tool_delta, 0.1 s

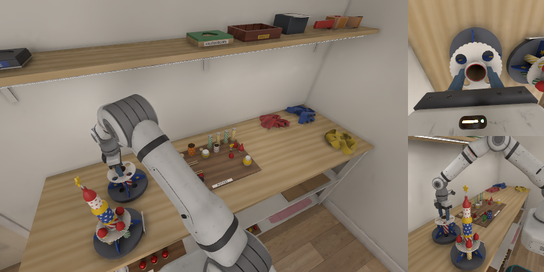R -400 663 512, -2 100 -1, 38 -1 -93, 51. Camera 1586, 0 66 75, 100 0 0

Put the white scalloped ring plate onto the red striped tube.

R500500522500500500495
